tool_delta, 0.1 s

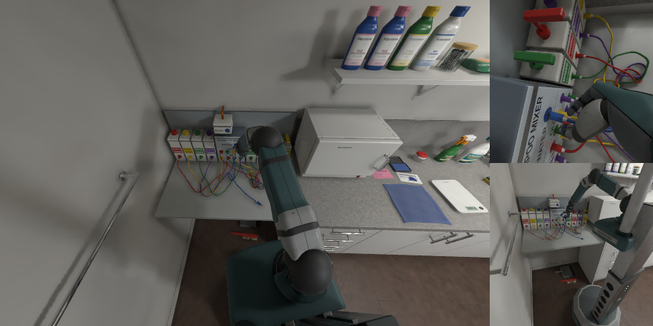R -57 761 772, -61 44 66, 57 82 -2, 11, tips 15 28 124, 15 66 125, 6 44 74. Base. Head -10 49. Camera 1790, 0 76 65, 100 0 0

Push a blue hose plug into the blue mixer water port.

R500501501500500500493t500505500i500496500m500500500 B500500500
